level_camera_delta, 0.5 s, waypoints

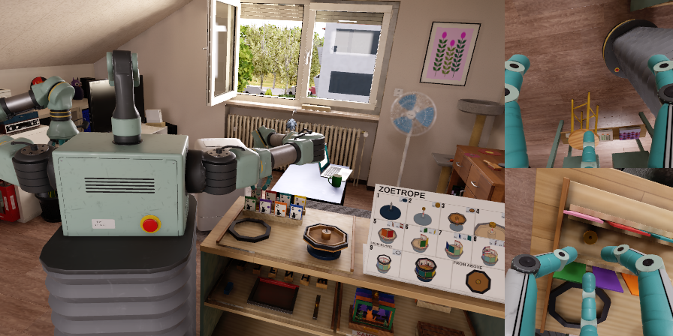R 60 593 1368, 1 99 16, 85 8 -52, 34, tips 0 -25 146, 22 13 146, -22 12 146. L -593 426 1112, 0 100 0, 100 0 10, 142, tips 0 82 147, 71 -41 147, -71 -41 147. Base. Camera 1588, 2 34 94, 100 -6 0

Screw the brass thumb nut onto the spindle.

R503506517479525503490t500503500i496498500m503498500 L500500500 B500500500
